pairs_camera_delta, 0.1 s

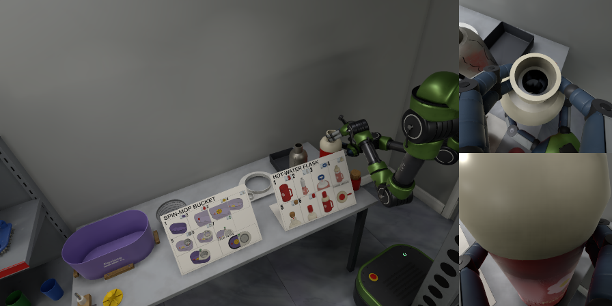R 594 -10 1648, -86 7 51, 37 -60 71, 108, tips 0 -62 146, 12 63 147, -12 63 147. L 576 -101 1580, -42 23 88, 74 -48 47, 50, tips 0 33 144, 12 -33 146, -12 -33 146. Base. Camera 1205, -14 -79 -60

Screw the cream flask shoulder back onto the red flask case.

R: position x=+1 y=-2 z=+0 rotation rx=-0.5 ry=-1.9 rz=-1.4 grip=-15 thumb thumb_x=+0 thumb_y=+40 thumb_z=+0 index index_x=+0 index_y=-30 index_z=+2 middle middle_x=+0 middle_y=-33 middle_z=+1 | L: position x=+1 y=+0 z=-1 rotation rx=+1.0 ry=+3.4 rz=+2.7 grip=-15 thumb thumb_x=+0 thumb_y=-34 thumb_z=-13 index index_x=+0 index_y=+29 index_z=-9 middle middle_x=+0 middle_y=+29 middle_z=-8 | base forward=+0 left=+0 turn_left=+0.0
